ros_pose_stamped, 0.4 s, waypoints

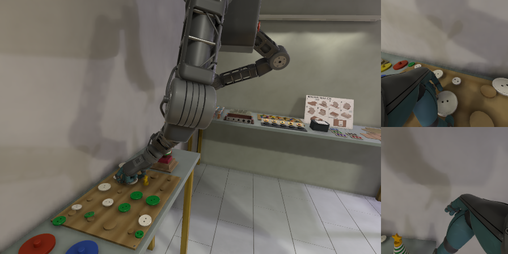R 259 -304 266, 31 52 -79, 95 -20 24, 96, tips 15 -12 123, 21 106 124, 4 106 125, -13 107 122. L 316 168 11, 26 -22 -94, -65 -76 0, 38, tips 15 -11 114, 15 -83 115, 7 -43 74, -10 -40 66. Base. Camera -83 799 479, 24 -92 -30, -96 -27 7
right_pose: {position: {x: 0.2588, y: -0.3035, z: 0.2658}, orientation: {x: -0.712, y: -0.624, z: -0.305, w: 0.101}}
right_gripper: {position: 0.0960}
right_thumb: {thumb_x: 0.0149, thumb_y: -0.0120, thumb_z: 0.1231}
right_index: {index_x: 0.0211, index_y: 0.1057, index_z: 0.1242}
right_middle: {middle_x: 0.0039, middle_y: 0.1063, middle_z: 0.1253}
right_ring: {ring_x: -0.0125, ring_y: 0.1067, ring_z: 0.1216}
left_pose: {position: {x: 0.3163, y: 0.1676, z: 0.0111}, orientation: {x: 0.923, y: -0.342, z: 0.164, w: 0.059}}
left_gripper: {position: 0.0377}
left_thumb: {thumb_x: 0.0149, thumb_y: -0.0105, thumb_z: 0.1143}
left_index: {index_x: 0.0150, index_y: -0.0833, index_z: 0.1151}
left_middle: {middle_x: 0.0066, middle_y: -0.0433, middle_z: 0.0739}
left_ring: {ring_x: -0.0098, ring_y: -0.0404, ring_z: 0.0660}
base: {forward: 0.0000, left: 0.0000, turn_left: 0.000}

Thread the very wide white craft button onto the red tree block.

right_pose: {position: {x: 0.2587, y: -0.3036, z: 0.2658}, orientation: {x: -0.712, y: -0.624, z: -0.305, w: 0.101}}
left_pose: {position: {x: 0.3167, y: 0.1667, z: 0.0084}, orientation: {x: 0.923, y: -0.343, z: 0.164, w: 0.059}}
left_gripper: {position: 0.0321}
left_thumb: {thumb_x: 0.0159, thumb_y: -0.0145, thumb_z: 0.1088}
left_index: {index_x: 0.0160, index_y: -0.0783, index_z: 0.1081}
left_middle: {middle_x: 0.0066, middle_y: -0.0432, middle_z: 0.0737}
left_ring: {ring_x: -0.0098, ring_y: -0.0405, ring_z: 0.0652}
base: {forward: 0.0000, left: -0.0001, turn_left: 0.000}
